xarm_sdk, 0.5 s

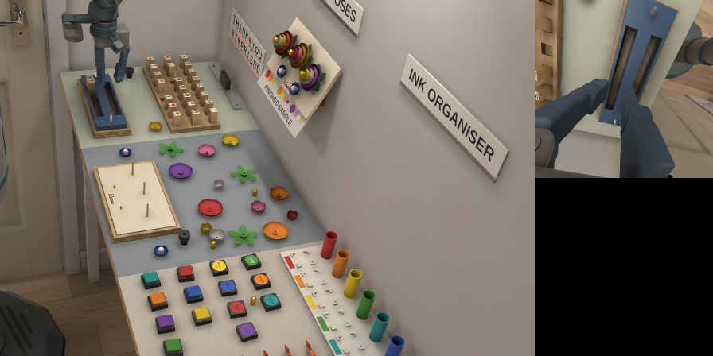R 474 69 933, -1 0 -100, -96 27 1, 26. Base. Camera -222 -1349 1886, 54 57 -62, 79 -60 13
arm.set_servo_cartesian([474.0, 68.7, 933.0, 179.4, 0.1, -105.9])
arm.set_gripper_position(244)
base.move(0.0, 0.0, 0.0)

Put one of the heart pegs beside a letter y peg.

arm.set_servo_cartesian([549.7, -33.9, 933.4, 179.8, -0.2, -106.1])
base.move(0.1, 0.0, 0.0)
